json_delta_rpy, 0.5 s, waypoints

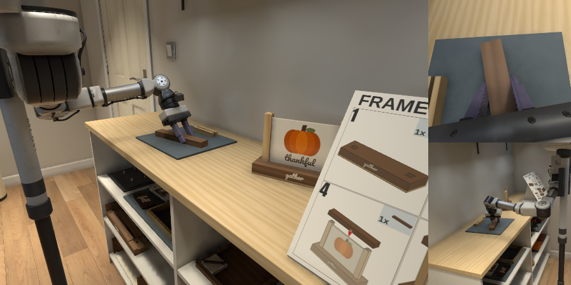R 565 345 24, 34 -46 -82, -80 -60 0, 38. Base. Camera 395 -586 327, 27 91 -32, 96 -28 0

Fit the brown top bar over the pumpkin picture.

{"arm": {"position": {"x": 0.0, "y": 0.0, "z": 8.0}, "grip": 0.25}, "base": {"forward": -0.1, "left": -0.1, "turn_left": 0.0}}
